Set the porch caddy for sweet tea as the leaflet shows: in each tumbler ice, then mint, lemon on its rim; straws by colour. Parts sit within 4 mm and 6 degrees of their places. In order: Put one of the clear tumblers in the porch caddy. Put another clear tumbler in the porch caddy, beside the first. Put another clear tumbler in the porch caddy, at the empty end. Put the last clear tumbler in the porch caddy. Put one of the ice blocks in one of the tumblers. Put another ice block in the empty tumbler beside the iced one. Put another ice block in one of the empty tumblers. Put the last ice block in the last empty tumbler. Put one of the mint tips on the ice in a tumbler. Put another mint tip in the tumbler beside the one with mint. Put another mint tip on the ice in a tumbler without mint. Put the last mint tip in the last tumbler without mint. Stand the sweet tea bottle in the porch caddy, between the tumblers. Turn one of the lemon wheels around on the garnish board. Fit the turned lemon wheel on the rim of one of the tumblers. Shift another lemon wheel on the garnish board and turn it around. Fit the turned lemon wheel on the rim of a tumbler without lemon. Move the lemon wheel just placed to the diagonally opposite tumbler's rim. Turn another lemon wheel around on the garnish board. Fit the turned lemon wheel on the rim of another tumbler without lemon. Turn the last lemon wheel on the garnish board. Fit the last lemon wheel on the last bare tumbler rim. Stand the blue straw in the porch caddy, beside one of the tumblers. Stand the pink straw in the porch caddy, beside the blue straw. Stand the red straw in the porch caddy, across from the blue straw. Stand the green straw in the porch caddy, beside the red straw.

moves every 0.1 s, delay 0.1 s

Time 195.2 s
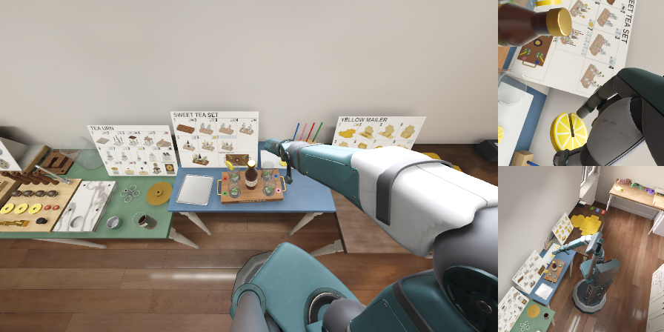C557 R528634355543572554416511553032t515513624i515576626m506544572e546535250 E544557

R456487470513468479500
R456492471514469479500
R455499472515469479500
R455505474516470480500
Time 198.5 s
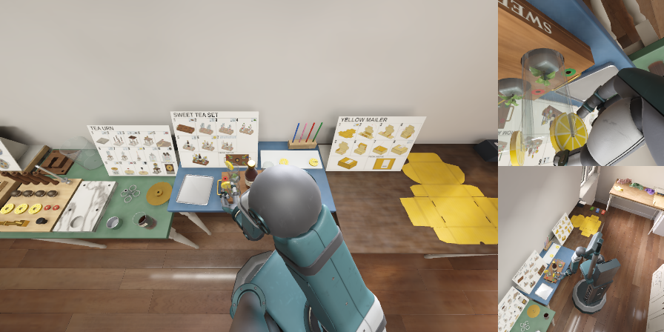C557 R476668330475496597436576487033t515513624i515577626m506544572e511558273 E544557

Rt500492500i500510500m500500501
Rt500496500i500508500m500500502
Rt500499500i500504500
hold
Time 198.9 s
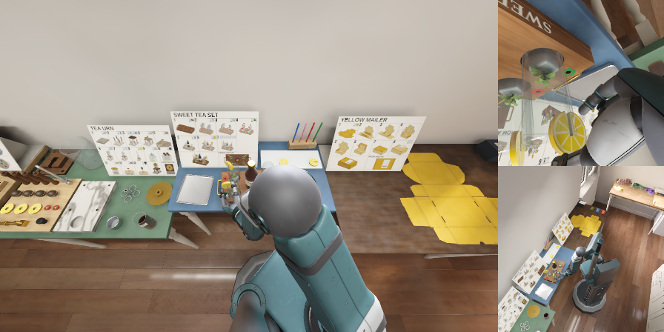C557 R476668330475496597436576487043t515507624i514585626m506544573e511558273 E544557

R500499500497501500500m500500501
R500498500494502500500
R500497499491503501500
R500497499488504501500
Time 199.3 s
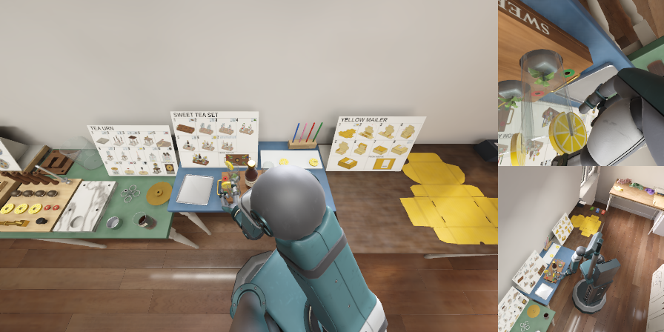C557 R476668330477500597436575485042t515508624i515586626m506544574e512556272 E544557

R499497499487505501500
R499496499488505501500
R499496500488505500500
R499497500488506500500
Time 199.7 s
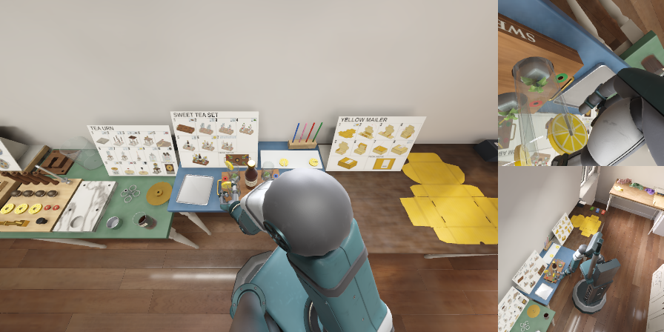C557 R476667329483516597433571477042t515508624i515586626m506544574e516550267 E544557

R499497500488506500500
R498497500488506500500
R498497500488507500500
R498496500488507500500
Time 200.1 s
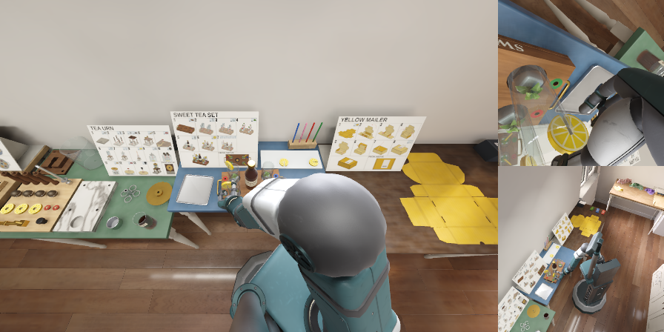C557 R475667329491533594431566470042t515508624i515585626m506544574e519546263 E544557

R498497500488507499500
R498497501489507499500
R498497502489508499500
R498497502488509499500
